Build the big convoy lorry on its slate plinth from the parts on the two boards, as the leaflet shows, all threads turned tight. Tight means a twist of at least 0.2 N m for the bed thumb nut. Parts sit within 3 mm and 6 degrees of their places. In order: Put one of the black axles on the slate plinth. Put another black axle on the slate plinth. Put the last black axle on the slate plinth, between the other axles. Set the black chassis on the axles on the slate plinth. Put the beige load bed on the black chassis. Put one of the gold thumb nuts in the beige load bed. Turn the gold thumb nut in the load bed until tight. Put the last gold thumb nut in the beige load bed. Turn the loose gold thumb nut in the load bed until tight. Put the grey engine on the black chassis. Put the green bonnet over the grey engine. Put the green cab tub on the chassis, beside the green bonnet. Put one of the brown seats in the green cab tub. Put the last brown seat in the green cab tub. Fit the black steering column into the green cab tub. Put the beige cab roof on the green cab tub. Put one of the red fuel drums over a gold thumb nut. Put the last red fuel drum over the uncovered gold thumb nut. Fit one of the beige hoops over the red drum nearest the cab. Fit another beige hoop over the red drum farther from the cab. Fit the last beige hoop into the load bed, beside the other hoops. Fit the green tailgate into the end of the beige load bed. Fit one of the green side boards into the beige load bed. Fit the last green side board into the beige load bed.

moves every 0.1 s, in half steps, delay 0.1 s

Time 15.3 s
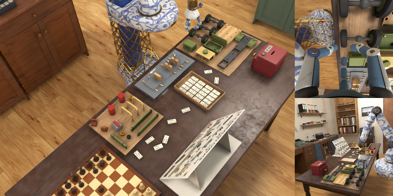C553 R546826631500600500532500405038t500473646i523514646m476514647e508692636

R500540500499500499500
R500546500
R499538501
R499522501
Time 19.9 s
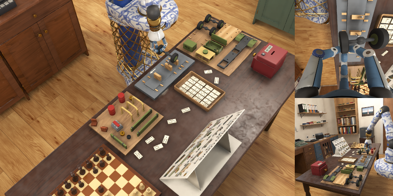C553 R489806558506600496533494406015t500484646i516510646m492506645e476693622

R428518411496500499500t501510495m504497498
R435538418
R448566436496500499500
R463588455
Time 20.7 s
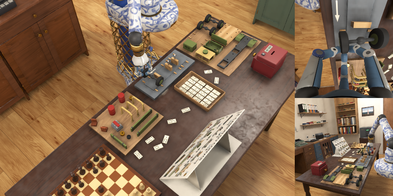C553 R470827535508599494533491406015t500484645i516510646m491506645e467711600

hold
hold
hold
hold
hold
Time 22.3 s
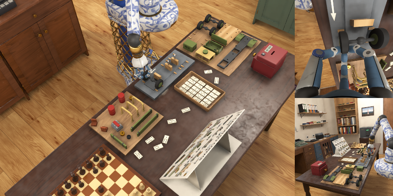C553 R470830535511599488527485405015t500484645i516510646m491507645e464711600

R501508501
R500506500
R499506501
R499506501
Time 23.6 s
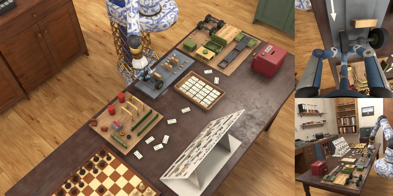C553 R470832535511599488527485405015t500484645i516510646m491507645e464712599

Rt500499500i501500500m500501500
Ri501500500m499501500
Rt500498500i501500500m498501500
Rt500498500i502500500m497501500
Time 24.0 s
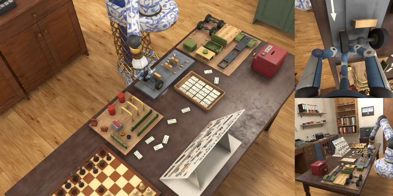C553 R470832535511599488527485405018t500482645i518512646m490508645e464712600

Rt500496500i503501500m496502500
Rt500491500i507503500m490505501
Rt500493501i505503500m490505501
Ri503501500m491504501
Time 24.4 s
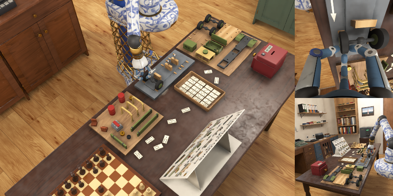C553 R471832535512599488527485405030t500476646i522513646m484511645e464712599

Rm495502501
hold
hold
hold
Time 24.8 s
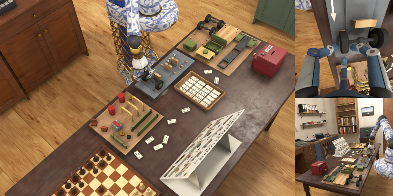C553 R471832535512599488527485405038t500473646i524514646m478513646e464712599

R500474500m499500500
R504450504
R527444533501498501500
R552456564
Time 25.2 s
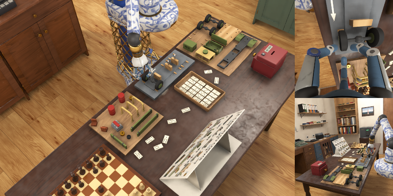C553 R471826536511599487527485405038t500473646i524514646m477514646e466706604

R572474589504498501500
R582490602506500503500
R587498605
R589500606506498503500
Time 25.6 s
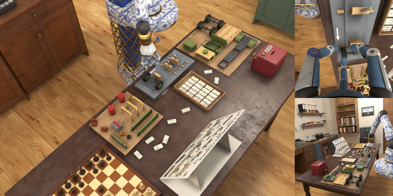C553 R486821555510599489528487405038t500473646i524514646m477514646e476696616

R587500608506498503500
R587500608506498503500
R587498608506498503500
R587498608
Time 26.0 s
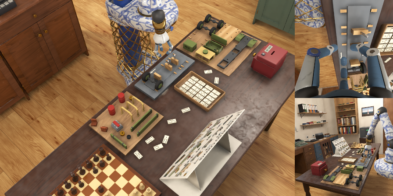C553 R505821578507599492529490405038t500473646i524514646m477514646e487691627

R587500608504498501500
R586500606506498503500
R586500606506498503500
R587500605506498503500
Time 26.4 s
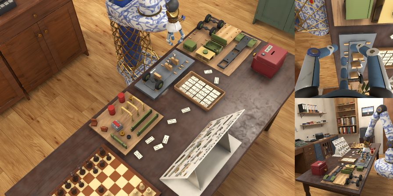C553 R521821597505600494530492405038t500473646i524514646m477514646e493688635

R589500606506498503500
R589500606506498503500
R589500606504498501500
R589502606504498501500
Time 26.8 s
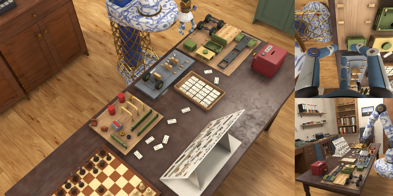C553 R541821623502600497532496405038t500473646i524514646m477514646e504688645

R586512604504498501500
R579522594504498501500e564522507
R561526572506500500500e558524502
R539524548e544520502
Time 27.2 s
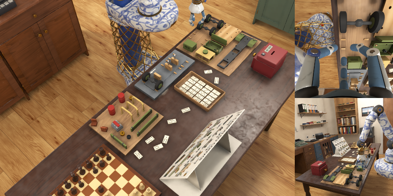C553 R557824643500600498533498406038t500473646i524514646m477514646e516692648

R520516526e524514501
R508506509501498499500
hold
hold
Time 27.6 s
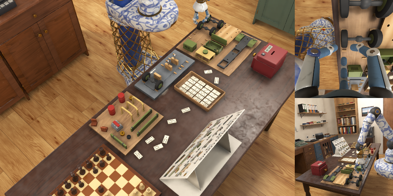C553 R561826648500600500533500406038t500473646i524514646m477514646e519694649

hold
hold
hold
hold
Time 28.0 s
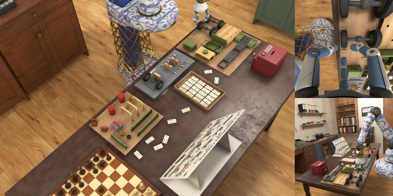C553 R561826648501600500533500406038t500473646i524514646m477514646e519694648

R500520500
R500538500
R501542501
R499534501
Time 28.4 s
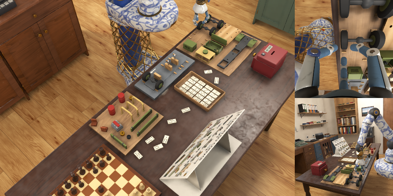C553 R561832648500600500533500406038t500473646i524514646m477514646e524697648

R499520501
hold
hold
Rt500502500i498499500m502499500
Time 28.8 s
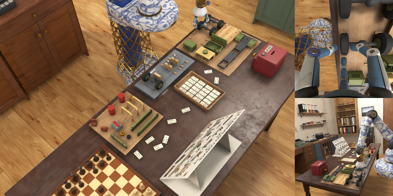C553 R561835648500600500533500406038t500473646i524514646m477514646e527699648

Rt500505500i496498500m504498500
hold
Rt500505500i496498500m504498500
Rt500505500i496498500m504498500
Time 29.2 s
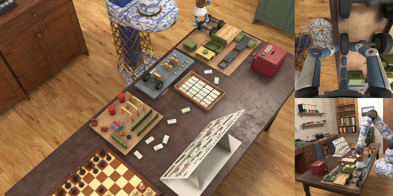C553 R561835648501600500533500406030t500478646i520512646m480512646e527699648

Rt500505500i496498500m504498500
Rt500505500i496497500m504498500
Rt500500501i500499500m504497500
Rt500499500i501500500m504497500
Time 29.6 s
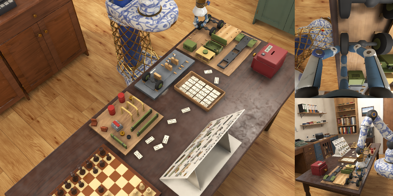C553 R561835648501600500533500406022t500482647i518511647m484510646e527699648

Rm504497500
Rt500502499i499499499m501500500
Rt500506498i494496498m504498498
Rt500507498i492495497m505497497
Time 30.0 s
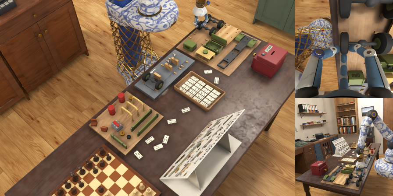C553 R561835648501600500533500406020t500482647i518511647m487508647e527699648

Rt500507497i491495496m507496496
Rt500508497i491494496m508495496
Ri490494495
Rm507496496
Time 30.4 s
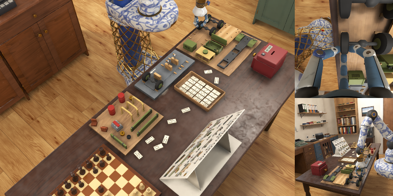C553 R561835648501600500533500406017t500484647i517510646m489507645e527699648

Rt500508496i490493495
hold
hold
Rt500509496i490492495m507496496
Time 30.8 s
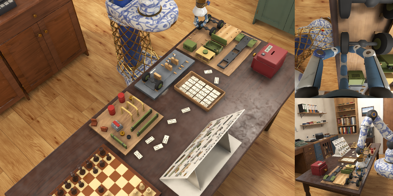C553 R561835648501600500533500406016t500484646i516511646m489506645e527699648

hold
hold
R500476500i490491494
R500448500m508496496
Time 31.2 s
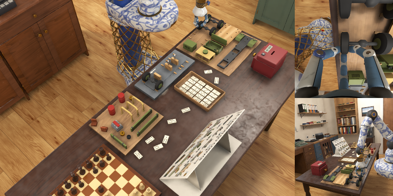C553 R561835648500600500533500406016t500484646i516511646m489506645e525698648

R499420499499500501500t500510496i489491494
R497404494t500510495i488490493
R487408482t500511495m508495496
R469424460500500500500i487489492
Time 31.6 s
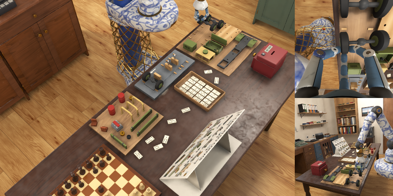C553 R561818647500600499533499406015t500484646i516511646m490507645e509689651

R448456431499500499500
R430484406497500497500
R421498398497500497500
R418500395497500497500
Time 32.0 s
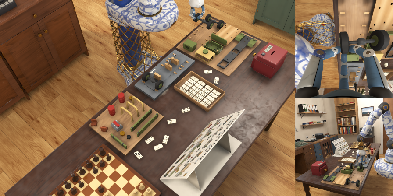C553 R549810632502600499533498406015t500484646i516511646m490507645e496686651

R418500395496500499500
R418500395496500499500
R421500395494500497500
R421502395494500497500
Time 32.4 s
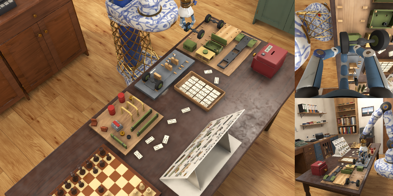C553 R532810610505600497533496406015t500484646i516511646m490507645e491685648

R421516398494500497500
R424534401i487488492m507495496
R435558415496500499500
R448574433
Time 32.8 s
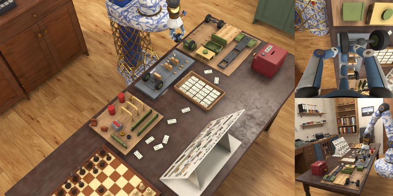C553 R518813591507600495533493406015t500484646i516511646m490507645e492687639

R465570456
R480552474
R492528489496500499500
hold
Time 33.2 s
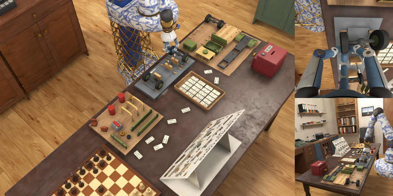C553 R510828581508600494533492406015t500484646i516511646m490506645e493694621

hold
hold
Ri487487491m506495497
hold
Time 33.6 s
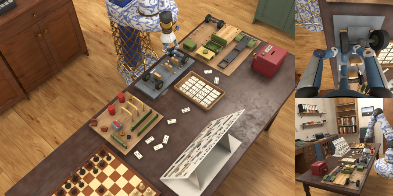C553 R510828580508599493533491406015t500484646i516511646m490506645e493694621

hold
hold
hold
hold
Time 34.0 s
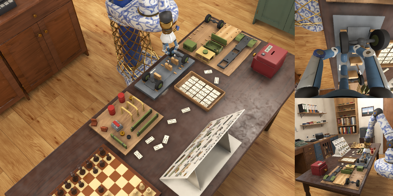C553 R510828580508599493533491406015t500484646i517510646m490506645e493694621

hold
hold
hold
R500502500499502499500
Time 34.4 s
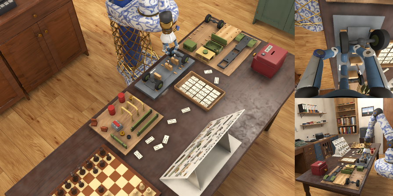C553 R510828580508599493533491406015t500484646i517510646m490506645e493694621

R500504500499506499500
R500504500499508499500
R500502500499506499500m505496497
R500502500
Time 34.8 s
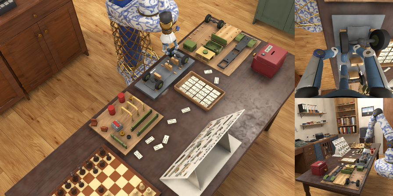C553 R510829580508599492529490405015t500484646i517510646m490506645e493695621

R500502500
R500506500
R500510500
R500510500
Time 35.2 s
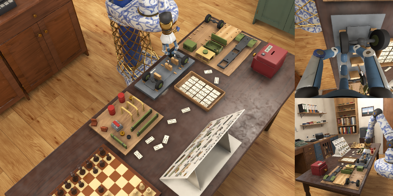C553 R510830580509599491529489405015t500484646i517510646m490506645e494695620

R500508500
R500504500499500499500
hold
hold
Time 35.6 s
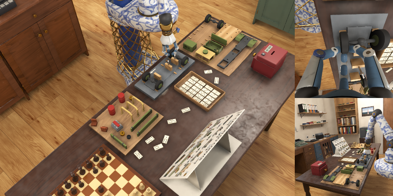C553 R510832580509599491529489405015t500484646i516510646m490506645e494696618

hold
hold
hold
Ri487489492m504496498
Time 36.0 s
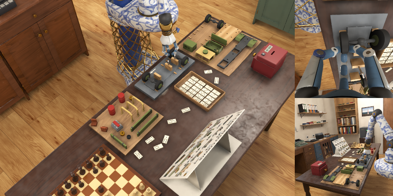C553 R510832580509599491529489405015t500484646i516510646m490506645e493696618

R501502501t500505498i494494497m502498499
Rt500499500i500499500m500501500
Ri501500500m499500500
Rt500498500i502500500m499501500
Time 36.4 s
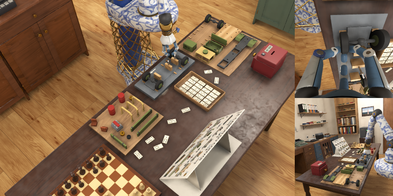C553 R510832580509599491529489405017t500484646i517511647m489507646e493696618

Rt500498500i502501500m498501500
Rt500497500i503501500m497502500
Rt500490500i507504500m488506501
Rt500492500i506502500
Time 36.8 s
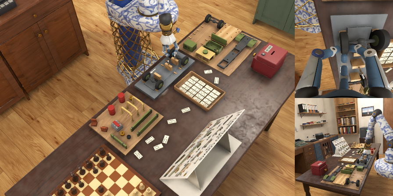C553 R510832580509599491529489405023t500480647i520512647m487509646e493696618

Ri503501500
hold
Rm499500500
hold
